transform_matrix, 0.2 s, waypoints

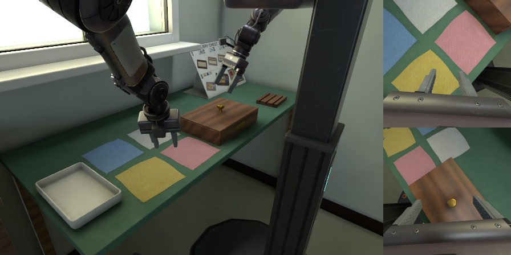R 274 -181 184, 27 38 -88, 82 -57 0, 110. L 257 185 97, 14 -34 -93, -82 -56 8, 47. Base. Camera -196 668 482, 53 -72 -45, -81 -59 0
right matrix: 0.508 0.818 0.269 0.274 0.724 -0.575 0.381 -0.181 0.466 0.002 -0.885 0.184; gripper: 0.110
left matrix: 0.553 -0.822 0.140 0.257 -0.752 -0.564 -0.342 0.185 0.359 0.084 -0.929 0.097; gripper: 0.047
base: 0.000 0.000 0.000

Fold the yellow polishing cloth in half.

right matrix: 0.508 0.818 0.269 0.274 0.725 -0.575 0.380 -0.180 0.466 0.002 -0.885 0.183
left matrix: 0.654 -0.743 0.141 0.259 -0.694 -0.664 -0.278 0.186 0.300 0.084 -0.950 0.088; gripper: 0.044
